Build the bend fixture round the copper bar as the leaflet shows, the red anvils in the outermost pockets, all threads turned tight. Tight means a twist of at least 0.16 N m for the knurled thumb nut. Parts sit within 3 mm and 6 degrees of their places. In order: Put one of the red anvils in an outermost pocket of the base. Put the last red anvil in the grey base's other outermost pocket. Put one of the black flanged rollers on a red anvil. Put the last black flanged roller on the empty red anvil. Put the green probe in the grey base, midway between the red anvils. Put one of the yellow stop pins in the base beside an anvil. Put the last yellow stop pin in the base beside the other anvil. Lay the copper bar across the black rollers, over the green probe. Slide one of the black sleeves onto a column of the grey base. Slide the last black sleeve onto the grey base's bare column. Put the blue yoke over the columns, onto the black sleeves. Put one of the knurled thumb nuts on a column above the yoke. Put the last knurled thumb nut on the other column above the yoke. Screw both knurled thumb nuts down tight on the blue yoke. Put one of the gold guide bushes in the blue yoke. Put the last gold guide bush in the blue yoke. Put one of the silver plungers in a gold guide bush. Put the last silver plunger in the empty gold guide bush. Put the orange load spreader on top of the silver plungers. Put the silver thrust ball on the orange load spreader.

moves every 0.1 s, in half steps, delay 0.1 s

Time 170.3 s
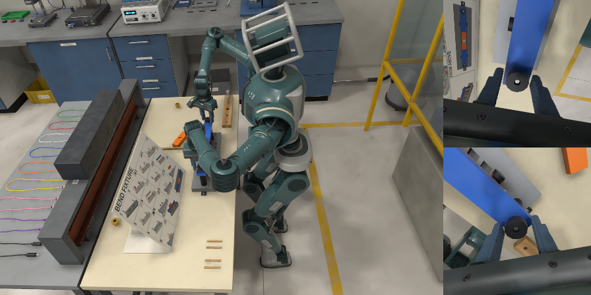C542 R461743570500600499409501541042e476669641 L457744489500600500599500513042e487681420

R500500500498394499500 L500500500499396502500
R500500500499396502500 L500500500500396500500
R500502500499396502500 L500500500500396500500
R500500500500394500500e499508502 L500500500500394500500e502494501
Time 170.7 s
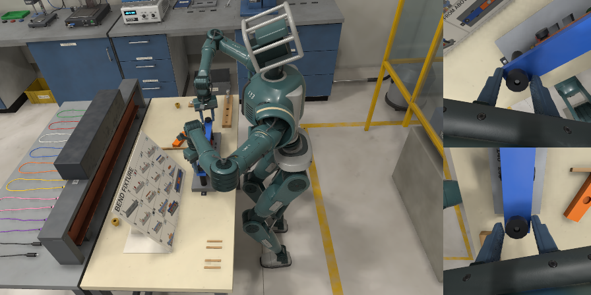C542 R461743570500600499407499464042e476672643 L457744489500600500561500579042e486682420

R500500500500394500500 L500500500500394500500
R500500500500396500500 L500500500500396500500
R500500500500394500500e497510500 L500500500499394502500
R500500500498396499500 L500500500499394502500
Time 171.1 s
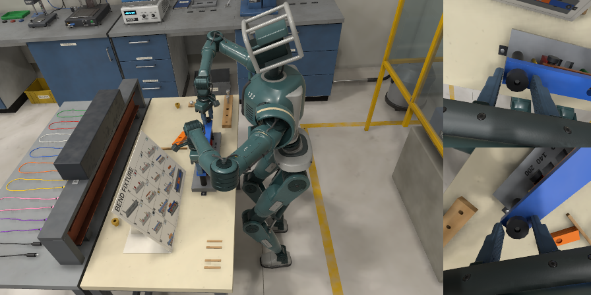C542 R461743570500600499461499408042e476674643 L457744489500600500485500599042e487681420

R500500500498396499500 L500500500502396501500
R500500500500396500500e499506502 L500500500500396500500e502494501
R500500500500394500500 L500500500500394500500
R500500500500394500500 L500500500500396500500
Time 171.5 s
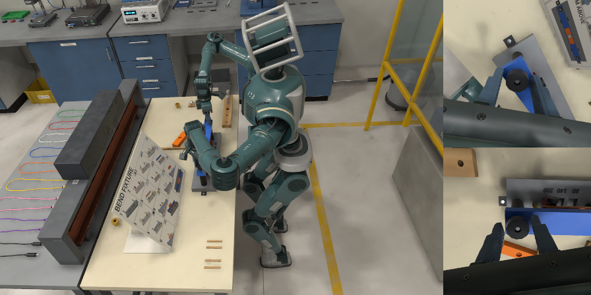C542 R461743570500600499539499408042e476676644 L457744489500600500419500559042e487680420

R500500500500400500500e499508502 L500500500500400500500
R500500500500420500500 L500500500500418500500
R500500500500444500500 L500500500500444500500
R500500500500470500500 L500500500500472500500
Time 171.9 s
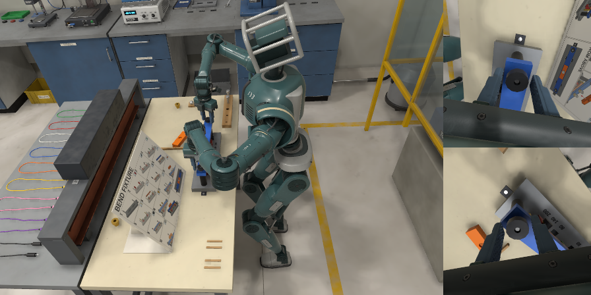C542 R461743570500600499584500446042e475678644 L457744489500600501400500502042e487680420

hold
hold
R500500500500502500460 L500500500500500500460
R500500500500500500460 L500500500500500500460
